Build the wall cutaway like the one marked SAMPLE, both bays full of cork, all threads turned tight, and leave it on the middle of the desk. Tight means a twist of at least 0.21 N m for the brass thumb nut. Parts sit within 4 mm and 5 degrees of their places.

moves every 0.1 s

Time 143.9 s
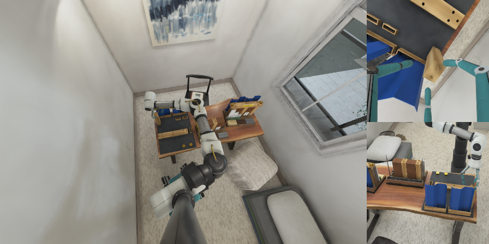C562 R437756405498599512402500481079t500454700i540523699m460523700e524669363

hold
hold
R500507499e496501500
R500515499500500499500t500503500i497499500m502499500
R500520499t500508500i493496500m507496500
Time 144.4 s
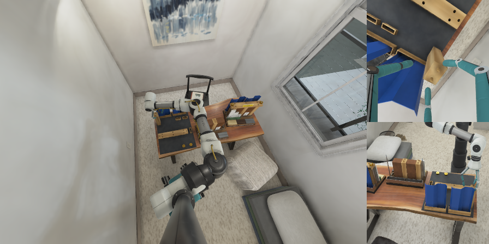C562 R437759406498599512402500481076t500456700i538522699m461522700e523669363

R500519498t500512500i490494500m510494500
R499513496t500511500i490494500m510494500
R498506495t500501499i496498499m504498499
Rt500502498i491497498m510496497
Rt500503498i489496497m512495497
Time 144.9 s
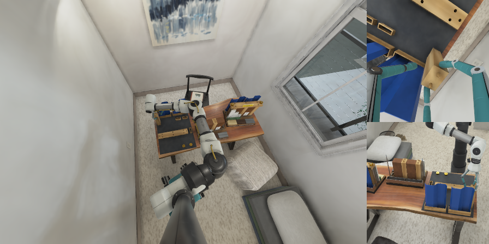C562 R437764405498599512402500481059t500467698i533516699m466516699e522672362

Rm512496498
Rt500502500
Ri490498499
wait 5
R501497498
R503494498
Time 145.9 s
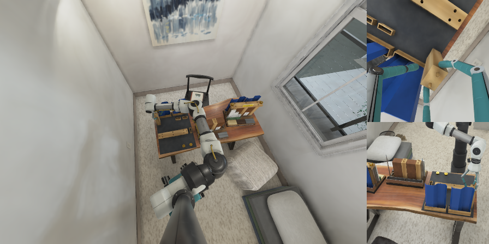C562 R437763405498599512402500481056t500470698i532515699m466515699e522672362

R508490498
R515486499
R527482499
R539481499
R552482499
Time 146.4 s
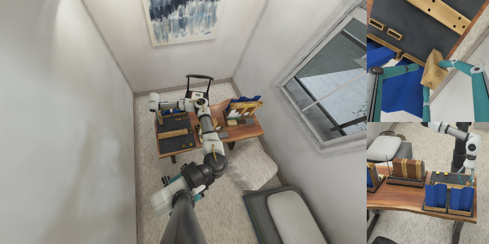C562 R447758405498599512402501481056t500470698i533516699m466515699e532669364

R562484500e562488501
R570487500499499500500e568488497
R576489500e572489492
R579490500e573490487
R580491500499500500500e571490483
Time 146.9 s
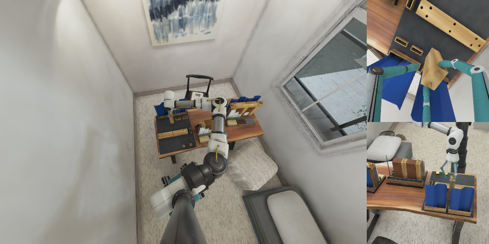C562 R477754405498599512402500480056t500470698i533515699m466515699e559665362

R580491500
R580491500
R581491500
R581491500500500500500
R580491500
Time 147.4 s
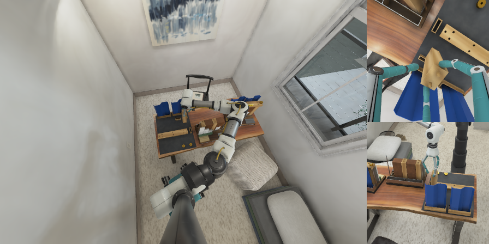C562 R510751405497599511402499480056t500470698i533515699m466515699e587661351

R580491500
R580491500
R581492500499500500500
R580492500
R580491501
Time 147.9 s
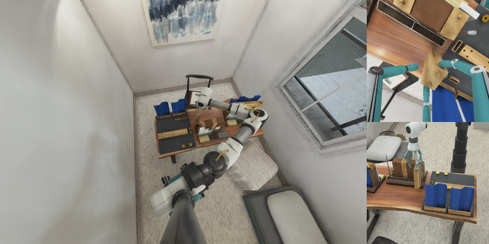C562 R543748406496599511402499480056t500470698i533515699m466515699e607657334

R580491500
R581491500
R580492500
R579492501
R576494500
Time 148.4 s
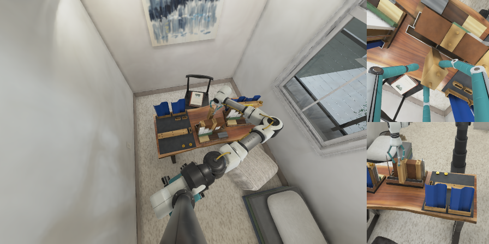C562 R577746407496599511402499480056t500470698i533515699m466515699e618653319

R571496500500499500500
R562499499
R552502500
R539505499
R529506499
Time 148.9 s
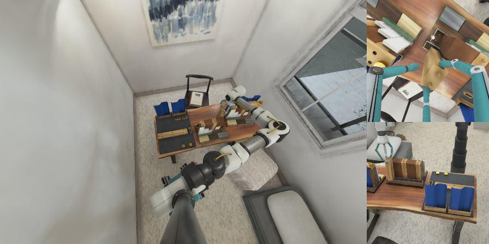C562 R600747407496599510402498479056t500470698i533515699m467515699e622651311

R518506498
R510504499
R504502498
Re498508503
hold
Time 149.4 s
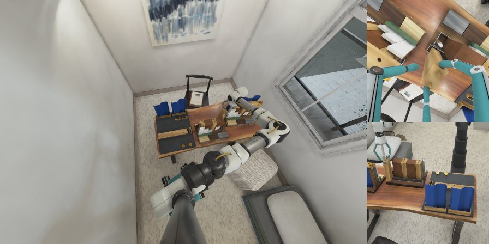C562 R604749407496599510402499479056t500470698i533515699m467515699e622651311

hold
hold
hold
hold
R500497495
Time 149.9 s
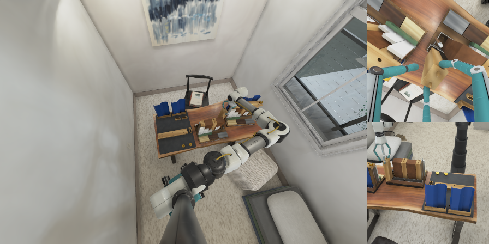C562 R604749407496599510402499479056t500470698i533515699m467515699e622651311

R500496491499500500500
R502496485
R502497480e506501488
R504498476e508501484
R504498474
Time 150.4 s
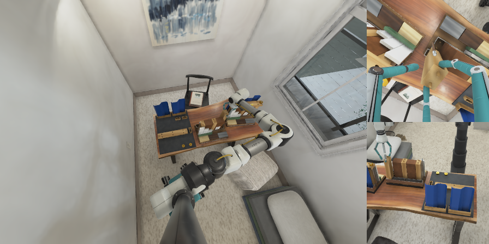C562 R605749401497599510402499479056t500470698i533515699m467515699e624651306

R505498473
R504499474
R503499478
R502499482500500501500
R501500487
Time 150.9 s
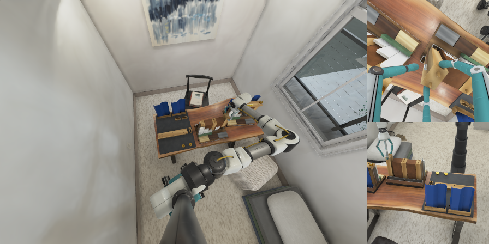C562 R607749392496599510402498479056t500470698i533515699m467515699e627649298

R500502490499500502500
R500505494499500504500
R499508497499500505500
R499513498
R498516498
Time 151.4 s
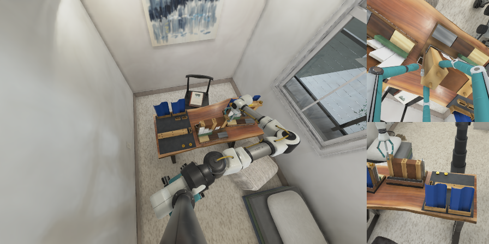C562 R606753390491599509402493479056t500470698i533515699m467515699e627649297

R498513498
hold
hold
hold
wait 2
R498499498500499498500
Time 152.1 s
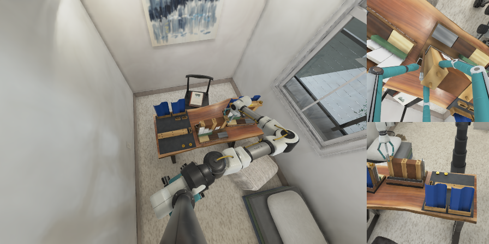C562 R606756390491599509402493479056t500470698i533515699m467515699e627650298

R497501498500499497500
R497506498500499497500
R499509499
R499508499t500496501i493500499m507500499
Rt500490501i500504500m500505500
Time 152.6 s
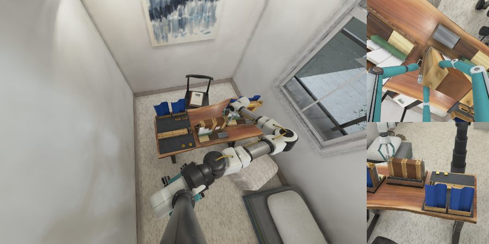C562 R606759390494599508402496478057t500469698i533516699m466515699e627650300

Rt500486501i505507500m495507500
R499498498i506506501m494507501
Ri505505500
Ri502501500m498501500
hold
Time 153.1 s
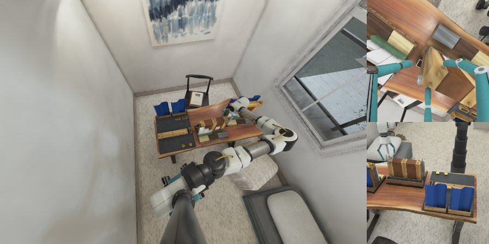C562 R606759390494599508402496478078t500455699i540523700m460523700e627650300

hold
hold
R499489499
R499479497
R497473490e504499488
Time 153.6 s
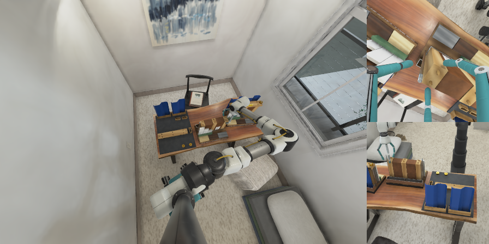C562 R606757390494599508402496478078t500455699i540523700m460523699e627649299

R492474482e506500481
R483479476500501500500
R471485475499503500500
R454490476499504500500
R439494479498506500500
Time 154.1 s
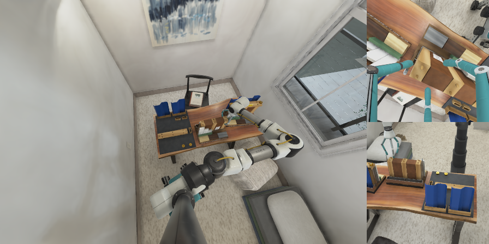C562 R598750383495599508402496481078t500455699i540523700m460523699e629649292

R427496482498507500500e494504520
R421497484498508500500t500497500i502501500m498501500e491507529
R418497486498509500500t500492500i505503500m494504500e488509536
R418498486498509500500i505503500e485509541
R418499486498510500500e481510546
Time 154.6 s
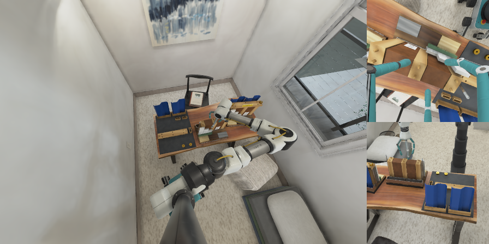C562 R566748376496600506400497492090t500448699i544525700m456526699e626650303

R419501486498510500500
R421503486498510500500
R424508485498510500500
R429516487498510500500
R433524489498509500500
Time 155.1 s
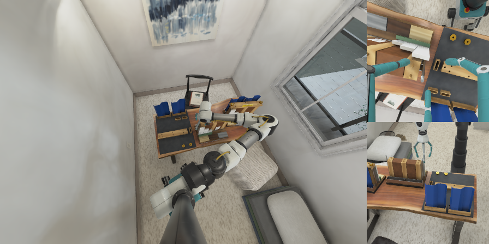C562 R534751371498600504400497507092t500447699i545526700m455526699e614656326

R436532493499509500500
R437538495499509500500e451521547
R436543496499509500500e446523545
R436546497499509500500e442527541
R435548497499509500500
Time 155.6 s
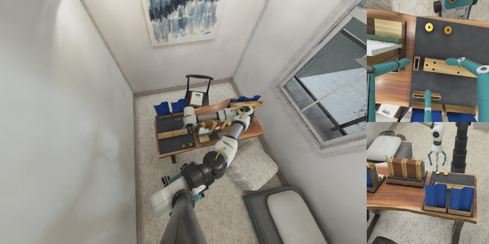C562 R508767369499600502402499520092t500447699i545526700m455526699e593665346

R436550497499508500500
R436550496499508500500
R439550496500507500500
R446547496500505500500
R455543497500504500500
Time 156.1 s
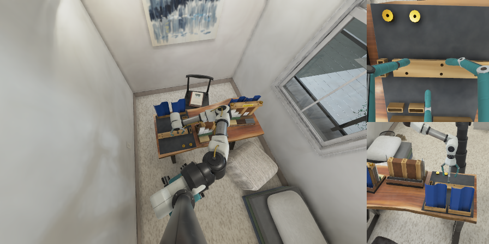C562 R483788368500600500405500530092t500447699i545526700m455526699e566680356

R468536498
R480528498e476516500
R490517498
R496507499
hold
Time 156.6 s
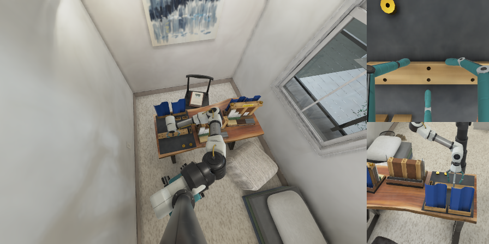C562 R474800368500600500405500532092t500447699i545526700m455526699e556687357

hold
hold
R499506498
R499513498t500503500i497499500m502498500
R499518498t500509500i493496500m507496500
R499518499t500512500i490494500m510494500
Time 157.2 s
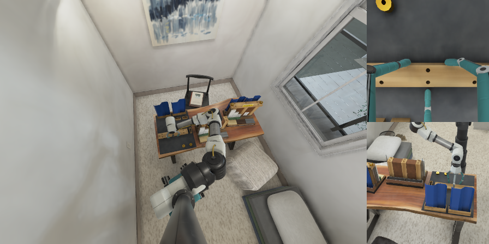C562 R474803368500600500405500532085t500452699i542524700m457525699e555689357

Rt500512500i490494500m510494500
R500505499t500503500i495498500m506497500
R500501499t500509498i487495497m517490497
Rt500517497i478490495m527484494
Rt500518496i477491494m530483493
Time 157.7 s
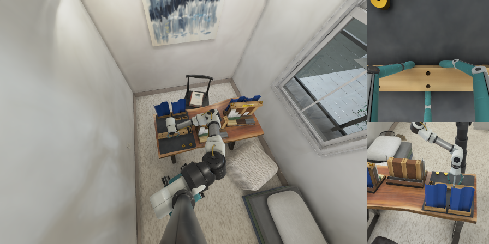C562 R474806368500600500405500532068t500460698i532515698m461523699e554691356

Rt500522496i477495495m534479491
R500494500i480501497m530479493
R502485501t500518497i480502497m530478493
R510472506t500515497i480503497m530477493
R521459512t500511498i482505497m530476492
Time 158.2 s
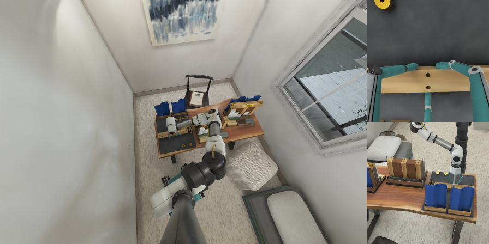C562 R475803368500600500405500532060t500468698i526512698m458524700e556689356

R534450519t499509499i484507498m529478493e540466502
R544445525t500510498i486494496m532483493e547461499
R550444528m532484494e551461494
R554446528t500509498i488495497m531484494e550463490
R556448526t500506499i488502498m526484495
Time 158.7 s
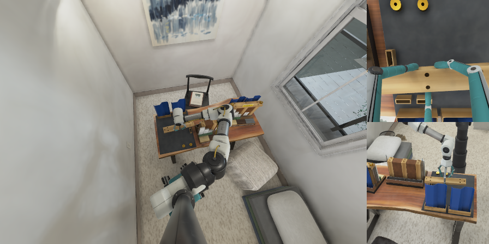C562 R492782379500600500405500532058t500469698i526508697m459525700e575675355

R558450522t500504499i491506499m522484496
R560450518t500502500i493507500m519486497
R562451514t500501500i494508500m518487497
R564452511500499500500t500503500i493507500m520487497
R564453509t500504499i492506499
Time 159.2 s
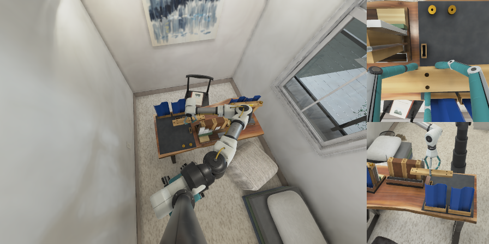C562 R517762387499600500405499532060t500468698i527510698m457524700e595663345

R565456506i491505498m521486496
R566459502
R569463496500500499500i492506499
R570467490t500505499i490505499m524486496
R570472486t500507499i488504499m526484495
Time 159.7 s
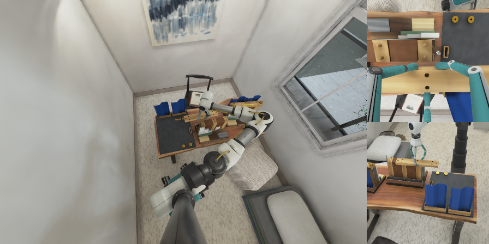C562 R545746388499600500405499532059t500468698i526510697m457523700e613655327

R570476483i488504498
R565482482t500506499m526484495e529493450
R557489483t500504500i491506499m524486496
R543497486t500503499i492507499m522487496
R529505491t500502499i493508499m521487496
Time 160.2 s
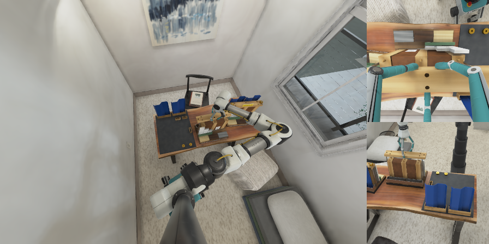C562 R571739382499600500405499532059t500469698i526510698m457523700e624650307

R516508494m520488497
Ri492506499m522487496
R502502498t500507499i487503498m528484495
Rt500509499i484502497m531482494
hold
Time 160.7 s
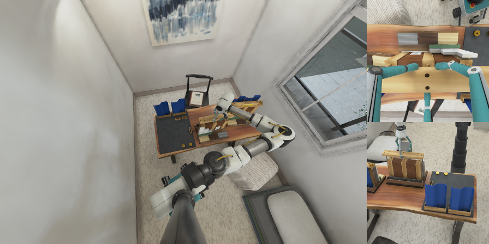C562 R575741380500600500405500532059t500470698i525511697m457524700e625650305

Rt500506499i487504498m528483495
Rt500503499i490506498m525485495
R499498498t500501499i493507499m522487496
Rt501500500i494508500m521488497
R498498498t500502500i492507499m523487496
Rt500507499i486504498m528484495
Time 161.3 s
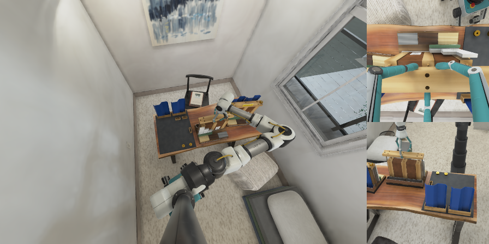C562 R575741380500600500405500532060t500469698i526511698m456524700e625650305

hold
Rt500506499i487504498m527484495
Rt500504499i489506498m525485495
Rt500502500i491507499m523487496
R499499498501500500500t500501500i493508499m522488496
R499500497502500500500t501500500m522488497
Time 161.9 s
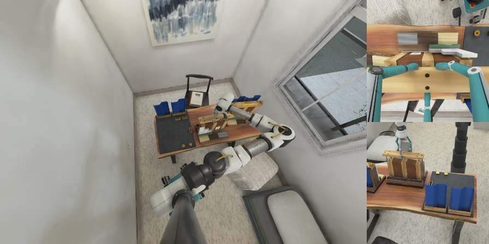C562 R575741380500600500405500532060t500469698i525512698m456524700e625650305

R499502495503501500500i493507499
R499505495t500502500i491506499m523487497
R499508496t500504499i489504498m526486495
R499513497t500505499i488504498m526485495
R499517498t500504499i489505498m526486495
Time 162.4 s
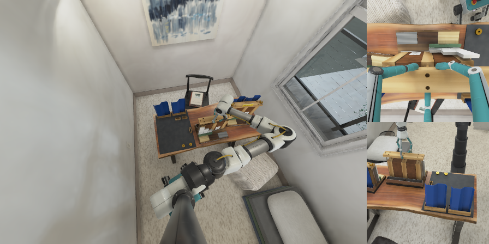C562 R575745380500600502405499532059t500469698i525512698m457524700e626649304

R500513498m525486496
R500506499t500502500i490505499m524486496
hold
hold
Rt500502499i491506498m523487496
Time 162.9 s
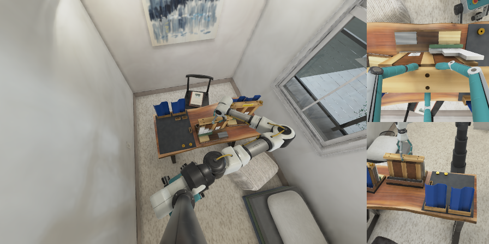C562 R575748379500600502405499532060t500469698i525512698m456524700e625650305

Rt500501500i493507499m522488497
Rt500500499i494507499m521489497
R499498498t500503500i490505499m525487496
R499499498500500499500t500505499i488504498m527485495
R499501498t500508498i484502497m530483494
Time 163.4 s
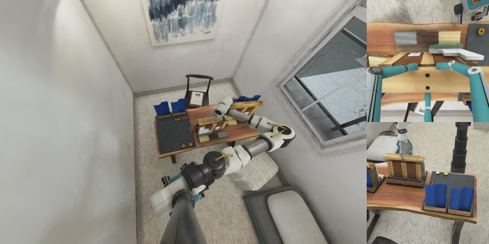C562 R575748379500600502405499532060t500469698i526512698m457525700e625650305

R499503498t500506498i486503497m529484494
R499504499t500504499i487504498m527485495
Ri489505498m526485495
Rt500503500
Rm525485496
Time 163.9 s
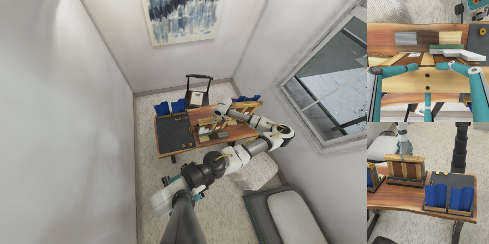C562 R575750379500600502405500532060t500469698i525512697m457525700e625650305

hold
Rt500504499m526485495
hold
R499499498
R499503498
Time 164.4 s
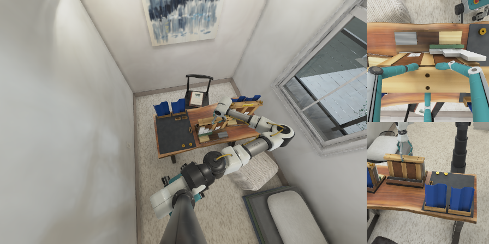C562 R575750379501600502405500532060t500469698i525512697m457524700e625650305

R499508498
R500509498501499500500
R500508499t500503500i492501499m520489497
Rt500501500i497501500m507496500
R499501498t500499500i500501500m499500500
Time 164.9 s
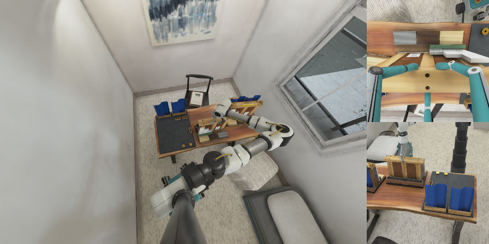C562 R575754379501600503405500532060t500469698i526511698m456524700e625650306

Rt500499500i501501500m499501500
Rt500498500i502502500m499501500
Rt500497500i503502500m499501500
Rt500492500i507505500m496503499
Rt500484501i515510501m492505499
Rt500485501i514510501
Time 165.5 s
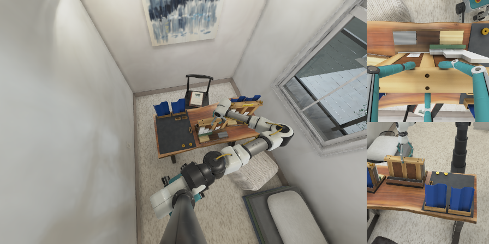C562 R575754379501600503405500532080t500458698i535518698m450528700e625650306

Rt500491501i509507501m497502500
Rm502500500
Rm503499500
Ri501501500m504498500
Rm504498500
Rm504498500
